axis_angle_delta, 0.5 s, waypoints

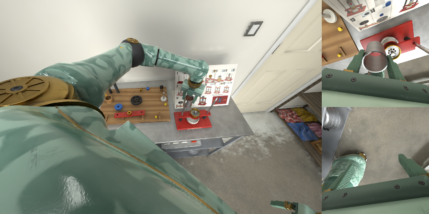R 351 -449 844, 0 0 -100, 0 -100 0, 110. L 511 180 982, 0 0 -100, 19 -98 0, 53. Base. Head 40 55. Camera 88 46 1482, 44 37 -82, 64 -77 0

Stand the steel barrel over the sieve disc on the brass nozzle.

right position: -0.1 0.0 0.0; rotation: 0.50 -0.85 0.18 0.1
left position: 0.4 -6.7 -0.7; rotation: -0.29 -0.37 -0.88 0.3; gripper: 4.0
base: 0.0 0.0 0.0
